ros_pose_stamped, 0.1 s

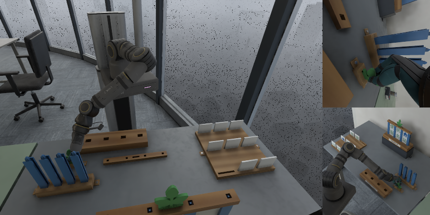R 429 -337 48, -15 -51 -84, 96 -28 0, 2, tips 13 29 105, 17 43 106, 4 44 105. Base. Camera 999 -217 625, -73 38 -57, 45 90 2
pose: {position: {x: 0.4289, y: -0.3368, z: 0.0476}, orientation: {x: 0.768, y: 0.577, z: -0.222, w: 0.168}}
gripper: {position: 0.0022}
thumb: {thumb_x: 0.0128, thumb_y: 0.0289, thumb_z: 0.1048}
index: {index_x: 0.0173, index_y: 0.0429, index_z: 0.1057}
middle: {middle_x: 0.0035, middle_y: 0.0443, middle_z: 0.1045}
base: {forward: 0.0000, left: 0.0000, turn_left: 0.000}

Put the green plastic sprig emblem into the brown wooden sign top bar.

pose: {position: {x: 0.4368, y: -0.3145, z: 0.0713}, orientation: {x: 0.768, y: 0.577, z: -0.223, w: 0.168}}
gripper: {position: 0.0000}
thumb: {thumb_x: 0.0140, thumb_y: 0.0416, thumb_z: 0.1003}
index: {index_x: 0.0167, index_y: 0.0360, index_z: 0.1027}
middle: {middle_x: 0.0035, middle_y: 0.0427, middle_z: 0.1034}
